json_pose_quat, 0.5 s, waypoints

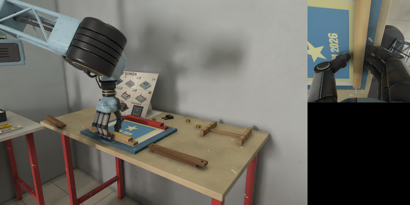R 482 17 42, -2 -2 -100, -93 -38 3, 43, tips 0 -36 176, 30 31 178, 0 31 178, -30 31 178. Camera 168 -948 433, 48 84 -25, 86 -50 -2
{"arm": {"position": [0.482, 0.017, 0.042], "rotation": [0.013, 0.830, -0.558, -0.006], "gripper": 0.043, "thumb": [0.000, -0.036, 0.176], "index": [0.030, 0.031, 0.178], "middle": [0.000, 0.031, 0.178], "ring": [-0.030, 0.031, 0.178]}}

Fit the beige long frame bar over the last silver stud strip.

{"arm": {"position": [0.484, 0.013, 0.062], "rotation": [0.013, 0.830, -0.558, -0.002], "gripper": 0.040, "thumb": [0.000, -0.034, 0.176], "index": [0.030, 0.032, 0.178], "middle": [0.000, 0.032, 0.178]}}
